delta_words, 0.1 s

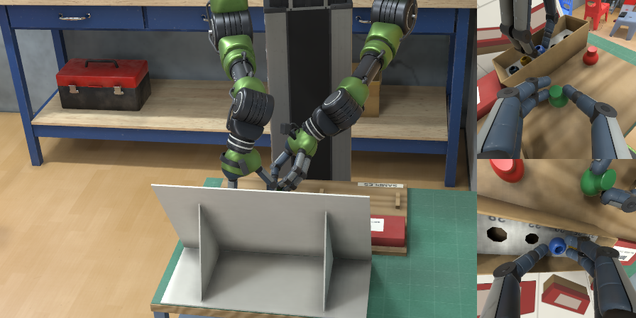R -21 1011 1519, 29 95 -11, 94 -25 23, 26, tips 0 -22 145, 12 21 147, -12 22 147. L 32 1018 1615, -52 57 -63, -61 27 75, 17, tips 0 18 145, 12 -17 146, -12 -17 147. Base. Camera 1074, -3 50 86, 100 7 0

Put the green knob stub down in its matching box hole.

R right 0 open 1t500499500i500501500m500500500 L right 0 close 1t500499500i500503500m500501499 B500500500
